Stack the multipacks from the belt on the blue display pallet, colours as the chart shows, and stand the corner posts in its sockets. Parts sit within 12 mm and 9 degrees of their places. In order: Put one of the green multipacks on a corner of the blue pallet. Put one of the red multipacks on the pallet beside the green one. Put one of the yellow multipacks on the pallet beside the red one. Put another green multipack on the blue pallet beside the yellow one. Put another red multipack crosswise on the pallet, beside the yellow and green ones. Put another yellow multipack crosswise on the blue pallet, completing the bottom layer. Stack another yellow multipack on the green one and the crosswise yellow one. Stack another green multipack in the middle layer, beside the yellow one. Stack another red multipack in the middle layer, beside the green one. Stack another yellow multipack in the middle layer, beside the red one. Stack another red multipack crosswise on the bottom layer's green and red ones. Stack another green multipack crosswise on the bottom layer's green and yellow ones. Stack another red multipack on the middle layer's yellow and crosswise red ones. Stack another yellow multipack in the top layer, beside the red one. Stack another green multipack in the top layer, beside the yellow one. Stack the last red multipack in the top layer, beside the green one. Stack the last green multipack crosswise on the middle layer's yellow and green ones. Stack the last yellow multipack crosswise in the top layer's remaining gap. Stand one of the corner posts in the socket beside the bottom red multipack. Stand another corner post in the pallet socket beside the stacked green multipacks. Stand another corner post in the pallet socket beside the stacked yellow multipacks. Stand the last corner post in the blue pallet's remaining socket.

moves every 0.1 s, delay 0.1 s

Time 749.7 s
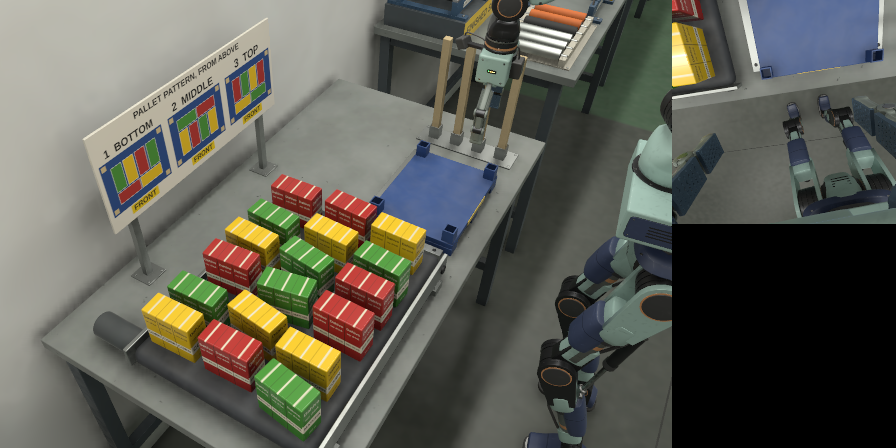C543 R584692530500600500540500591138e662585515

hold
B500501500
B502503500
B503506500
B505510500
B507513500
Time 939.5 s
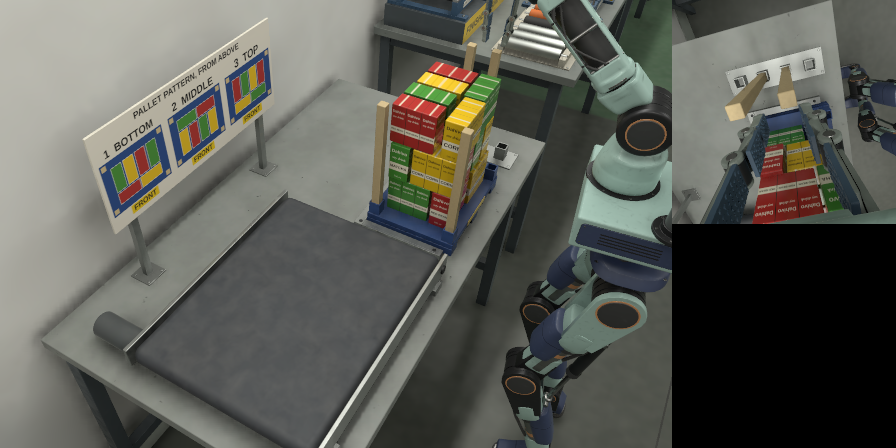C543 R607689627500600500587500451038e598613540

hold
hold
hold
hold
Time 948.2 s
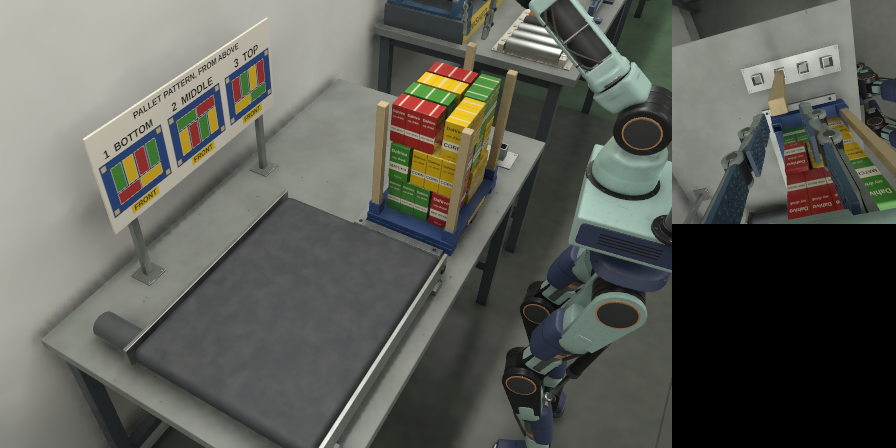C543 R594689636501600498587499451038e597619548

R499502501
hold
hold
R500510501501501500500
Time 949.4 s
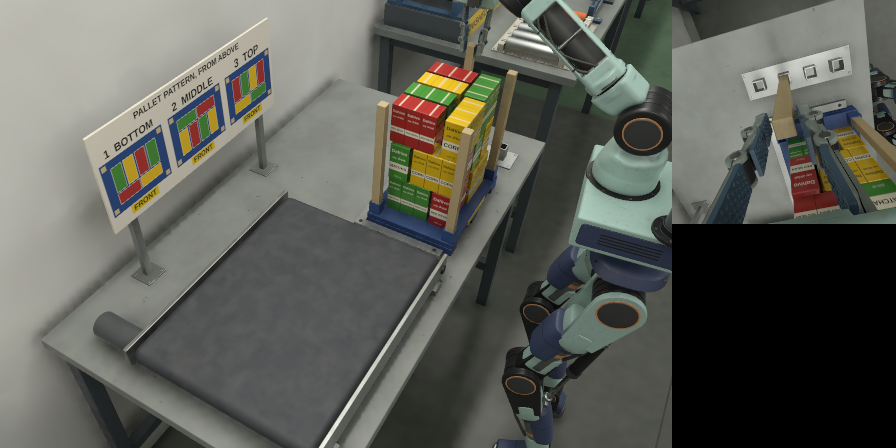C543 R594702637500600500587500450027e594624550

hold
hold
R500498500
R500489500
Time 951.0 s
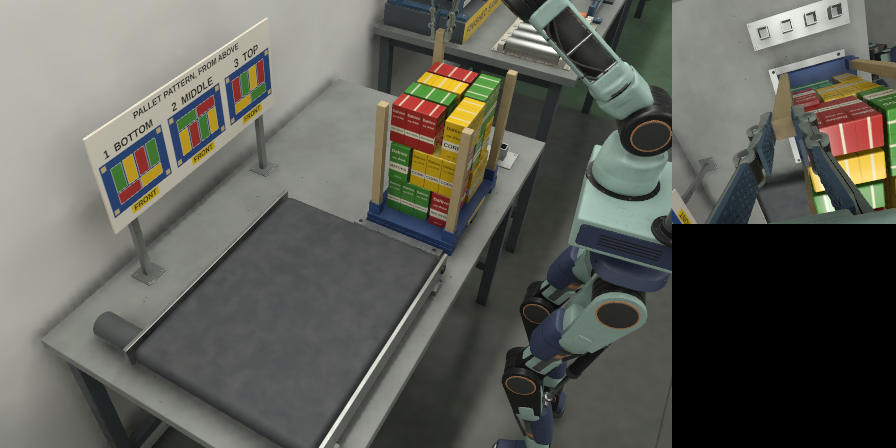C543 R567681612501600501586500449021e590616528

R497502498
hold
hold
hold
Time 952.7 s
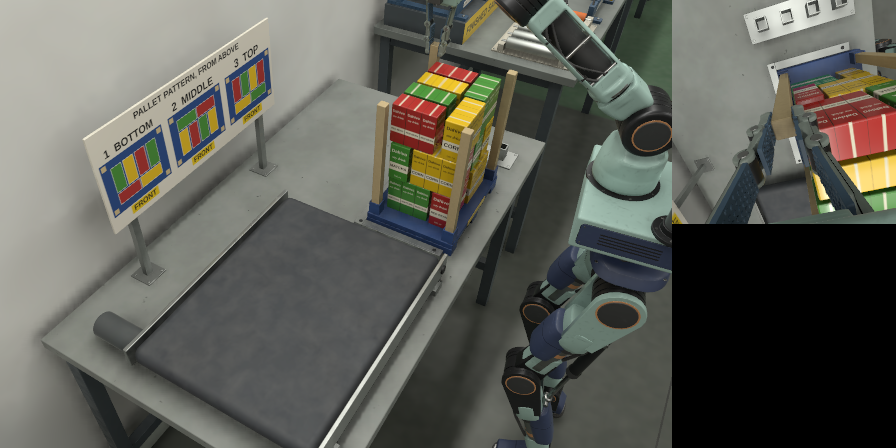C543 R565689610500600500586500449021e588617526

R500506500
R500505500
R500505500
R500505500
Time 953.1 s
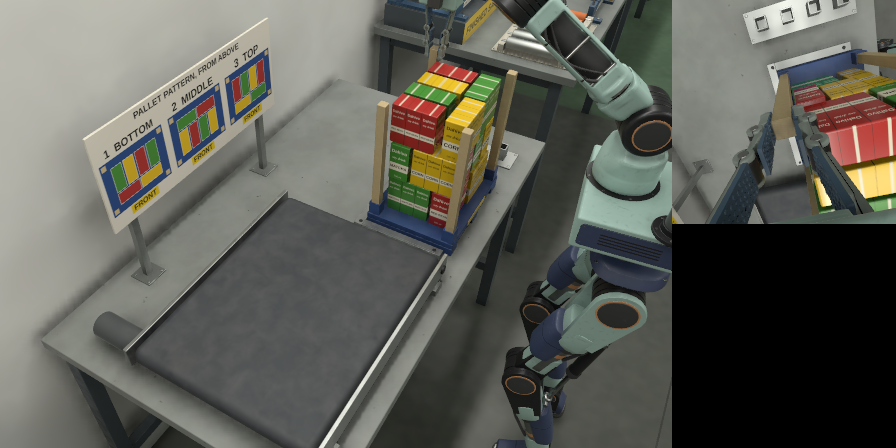C543 R565691610500600500586500449021e588618526

R500505500
R500504500
hold
R500501500
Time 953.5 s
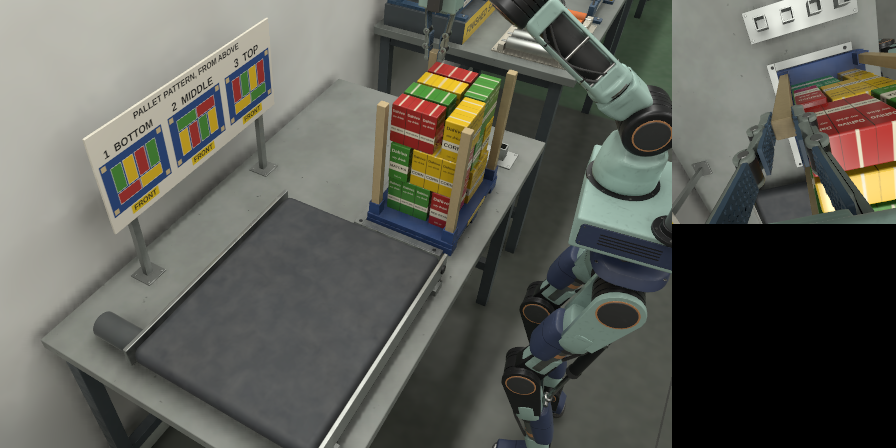C543 R565693610500600500586500449021e587618526

hold
hold
R500500500500500500517
hold
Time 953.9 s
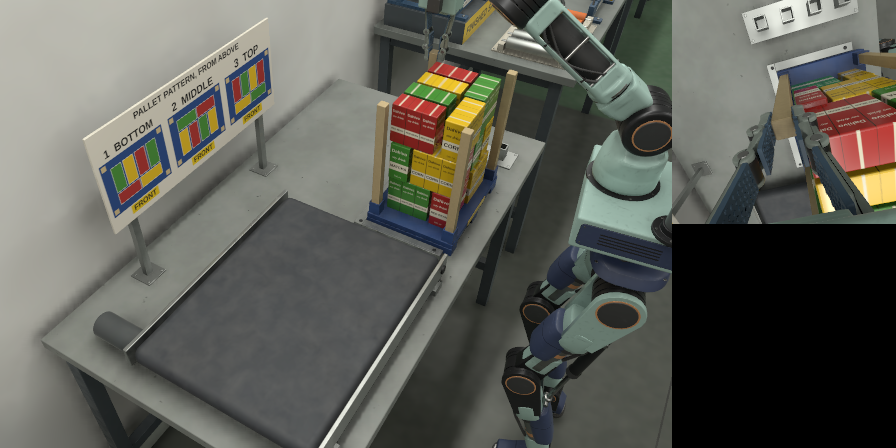C543 R565694610500600500586500449021e587618526

hold
hold
hold
hold
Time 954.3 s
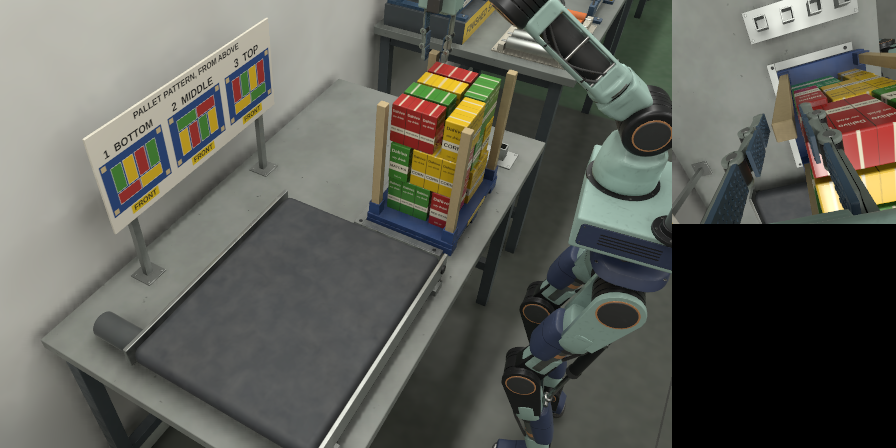C543 R565694610500600500586500449038e587618526

R500495500
R500486500e500499501
R500476500
R500467500
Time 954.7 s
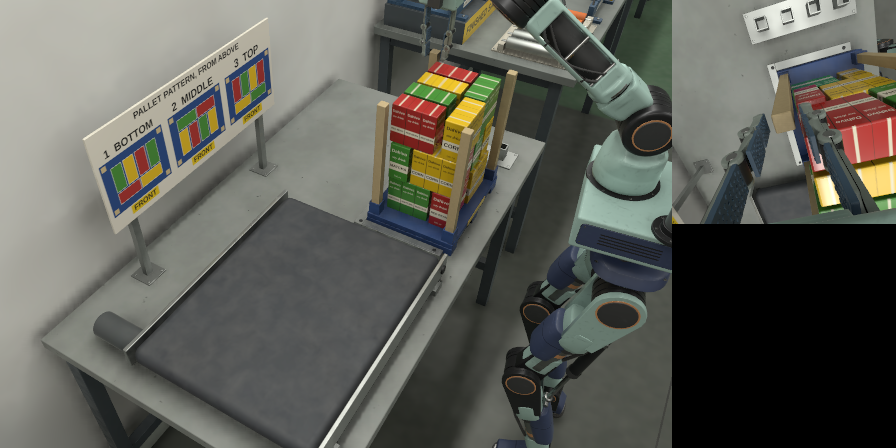C543 R565690610500600500586500449038e587618526

R502462498
R506461494
R509463490
R512470486e510487490
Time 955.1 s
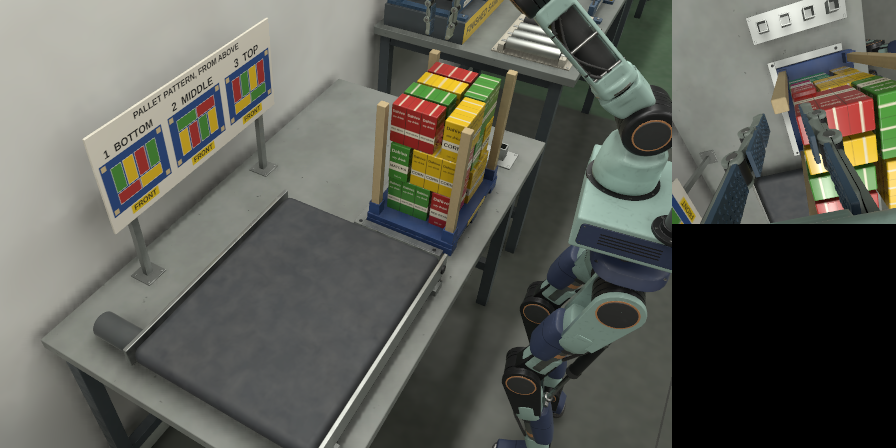C543 R567673609500600501586500449038e592613526

R511480487e506491490
R505491493
hold
hold
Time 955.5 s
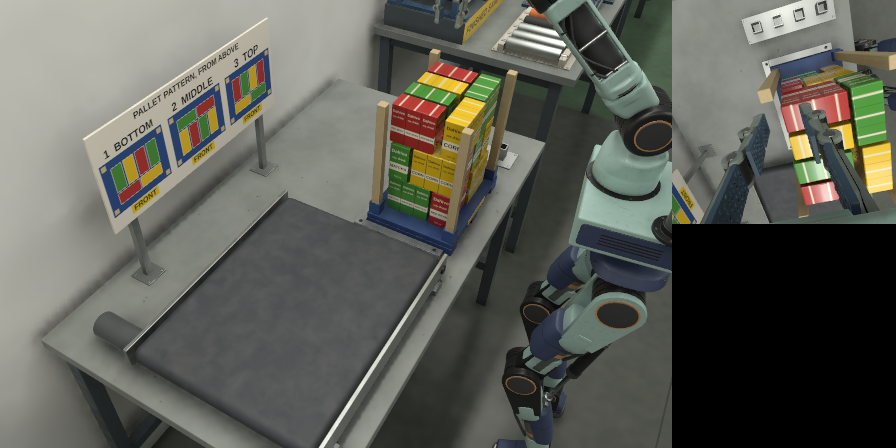C543 R570666605500600501586500449038e595609521

hold
hold
hold
hold
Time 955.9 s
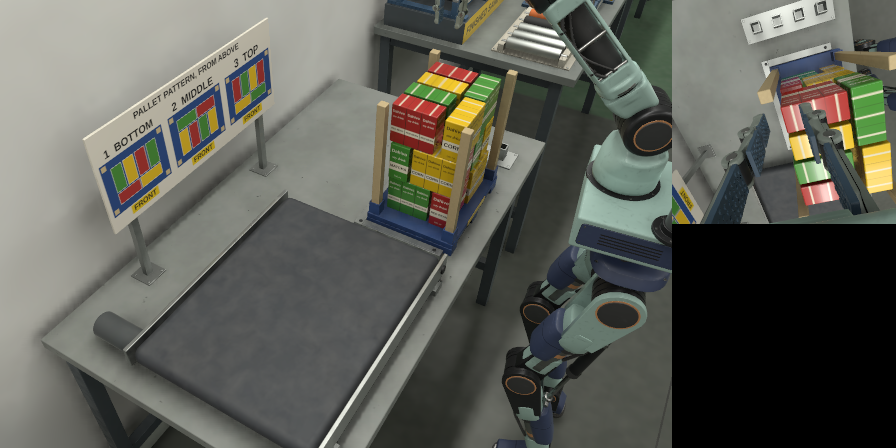C543 R570666605500600500586500449038e595609522

hold
hold
hold
hold
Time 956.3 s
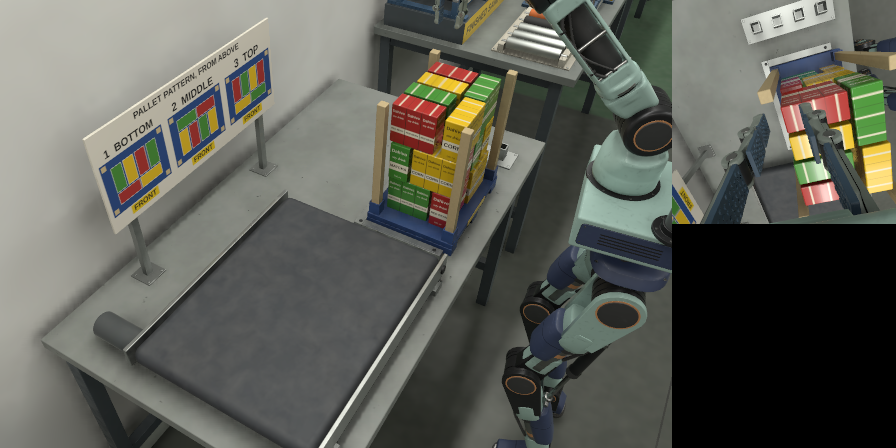C543 R570666605500600500586500449038e595609522

done
